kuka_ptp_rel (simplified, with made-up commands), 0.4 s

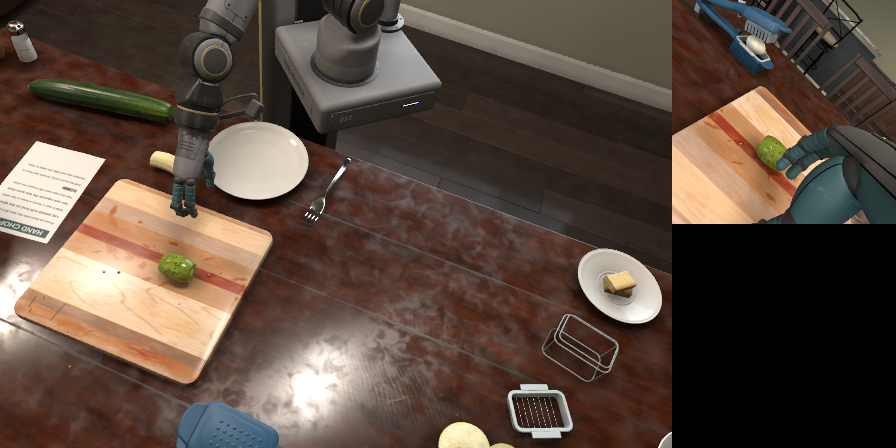R joints 75 20 17 108 27 19 -40, 350 -389 104, 6 4 -100, 74 -68 1, 52, tips 13 6 105, 18 70 106, 4 71 105. Torso joints 457. Camera 881 -457 780, -50 31 -81, 39 91 11

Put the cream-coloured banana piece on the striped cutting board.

PTP_REL {A1 16.90, A2 -2.88, A3 4.21, A4 5.18, A5 9.24, A6 3.29, A7 -19.78}
SET_thumb({thumb_x 0.0, thumb_y -2.5, thumb_z -0.3})
SET_index({index_x 0.0, index_y 3.3, index_z 0.0})
SET_middle({middle_x 0.0, middle_y 2.4, middle_z -0.2})
